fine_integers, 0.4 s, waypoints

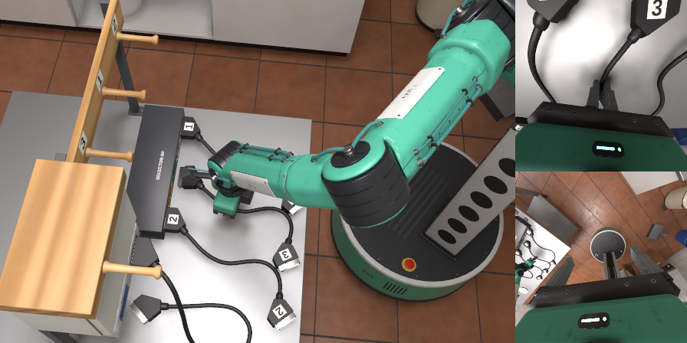R 501 25 548, 0 0 -100, 0 -100 0, 110. L 306 644 28, -1 0 -100, 39 -92 0, 8. Camera -38 1026 1209, 27 -37 -89, -76 -65 4
50096,2527,54770,31390,1,-45,11000,30573,64427,2791,30765,6269,-187,806

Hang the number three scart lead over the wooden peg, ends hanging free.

50058,2476,54788,31403,7,-21,11000,30920,65041,17516,31861,3534,-111,0
